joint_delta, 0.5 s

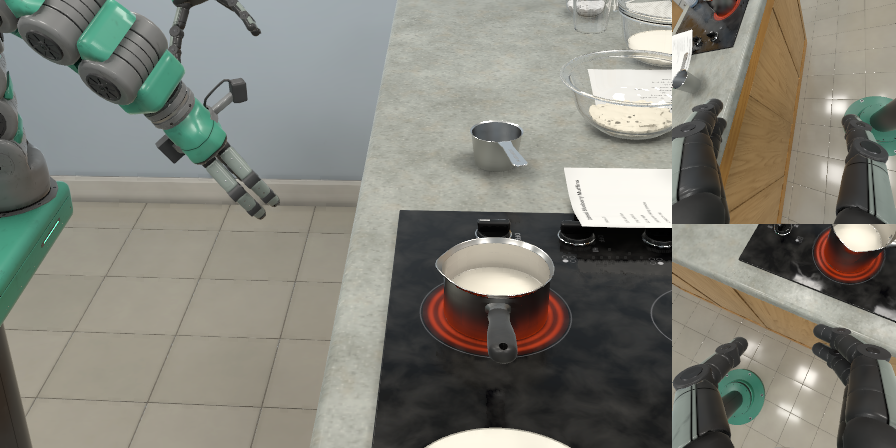R joints 20 2 2 24 25 19 33, 616 -294 1142, 51 26 -82, 44 -90 -2, 73, tips 0 -50 146, 12 40 147, -12 40 147. L joints 21 -1 23 27 0 23 -22, 462 250 1144, 35 -64 -68, -92 -11 -37, 126, tips 0 75 145, 12 -74 147, -12 -74 147. Camera 845 -1439 1733, -9 87 -49, 100 9 -4

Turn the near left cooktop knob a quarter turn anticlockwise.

R477541406450569509722468t500520500i500486500m500486500 L500500501500500500500500
